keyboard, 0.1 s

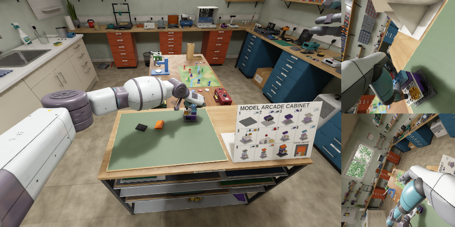R 382 52 408, -74 12 66, 65 38 66, 119, tips 21 -14 152, 30 130 154, 6 130 155. L 152 574 672, 4 88 48, -100 4 1, 13, tips 24 -34 133, 26 -80 136, 9 -55 79. Camera 670, 0 69 73, 100 0 0

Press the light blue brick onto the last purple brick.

L> f4 x13
